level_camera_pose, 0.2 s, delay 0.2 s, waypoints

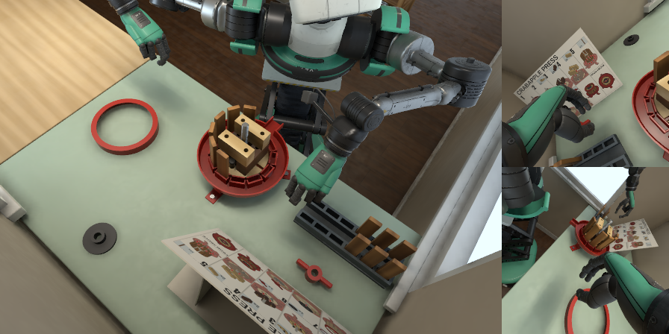R -222 703 749, 0 100 0, 77 0 -64, 21, tips 15 28 124, 23 64 125, 6 65 126, -10 40 66, -22 39 60. L 152 687 337, -2 100 -1, 66 2 76, 25, tips 15 -27 124, 24 -67 125, 6 -67 125, -10 -40 66, -21 -39 60. Base. Camera 895, 5 87 49, 100 -6 0
R445676437500600500577500436021t500500500i500500500m500500500r500500500l500500500 L538672334498600499566502576025t500500500i500500500m500500500r500500500l500500500 B500500500

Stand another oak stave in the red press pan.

L551674326498600500568502573025l501500500
